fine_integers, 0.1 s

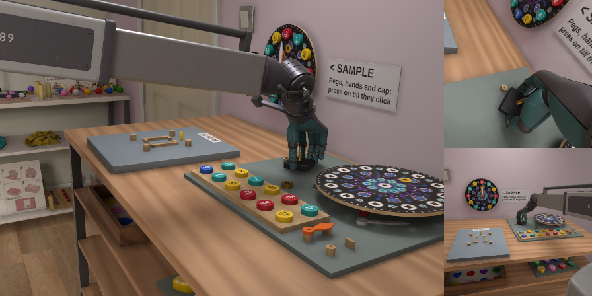R 876 0 28, -1 0 -100, 91 42 -1, 53, tips 16 14 122, 21 81 123, 4 82 122, -13 81 119, -27 79 107. Base. Camera 137 -738 350, 55 79 -27, 82 -57 2
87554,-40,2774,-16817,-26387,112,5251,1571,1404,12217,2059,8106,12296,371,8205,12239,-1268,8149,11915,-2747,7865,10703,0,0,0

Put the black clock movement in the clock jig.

87374,417,4798,-16879,-26356,111,3847,1422,2104,12068,2059,7310,12248,421,8305,12244,-1268,7951,11916,-2751,7883,10718,14,-5,1
